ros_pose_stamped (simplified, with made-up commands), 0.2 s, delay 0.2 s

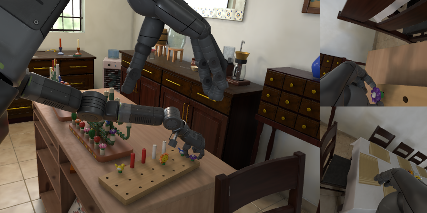R 440 -321 534, 0 0 -100, 100 0 0, 96, tips 15 -12 123, 21 106 124, 4 106 125, -13 107 122, -28 104 102. L 720 307 52, 12 37 -92, -95 31 0, 17, tips 15 -24 124, 15 -69 126, 7 -44 74, -10 -40 66, -21 -39 59. Base. Camera 352 -688 637, 19 92 -34, 98 -17 8
right_pose: {position: {x: 0.4402, y: -0.3211, z: 0.5336}, orientation: {x: -0.707, y: -0.707, z: 0.002, w: 0.001}}
right_gripper: {position: 0.0960}
right_thumb: {thumb_x: 0.0150, thumb_y: -0.0120, thumb_z: 0.1231}
right_index: {index_x: 0.0211, index_y: 0.1056, index_z: 0.1242}
right_middle: {middle_x: 0.0040, middle_y: 0.1063, middle_z: 0.1253}
right_ring: {ring_x: -0.0125, ring_y: 0.1067, ring_z: 0.1216}
right_little: {little_x: -0.0281, little_y: 0.1043, little_z: 0.1022}
left_pose: {position: {x: 0.7200, y: 0.3071, z: 0.0521}, orientation: {x: -0.575, y: 0.793, z: 0.118, w: 0.162}}
left_gripper: {position: 0.0173}
left_thumb: {thumb_x: 0.0149, thumb_y: -0.0240, thumb_z: 0.1242}
left_index: {index_x: 0.0147, index_y: -0.0689, index_z: 0.1255}
left_middle: {middle_x: 0.0065, middle_y: -0.0435, middle_z: 0.0740}
left_ring: {ring_x: -0.0102, ring_y: -0.0403, ring_z: 0.0657}
left_little: {little_x: -0.0213, little_y: -0.0394, little_z: 0.0594}
base: {forward: 0.0000, left: 0.0000, turn_left: 0.000}

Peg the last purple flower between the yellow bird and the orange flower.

right_pose: {position: {x: 0.4399, y: -0.3208, z: 0.5338}, orientation: {x: -0.707, y: -0.707, z: 0.002, w: 0.001}}
left_pose: {position: {x: 0.7055, y: 0.3134, z: 0.0951}, orientation: {x: -0.575, y: 0.793, z: 0.118, w: 0.162}}
left_gripper: {position: 0.0012}
left_thumb: {thumb_x: 0.0158, thumb_y: -0.0328, thumb_z: 0.1223}
left_index: {index_x: 0.0166, index_y: -0.0597, index_z: 0.1236}
left_middle: {middle_x: 0.0066, middle_y: -0.0435, middle_z: 0.0710}
left_ring: {ring_x: -0.0103, ring_y: -0.0403, ring_z: 0.0627}
left_little: {little_x: -0.0203, little_y: -0.0394, little_z: 0.0561}
base: {forward: -0.0001, left: 0.0001, turn_left: 0.000}
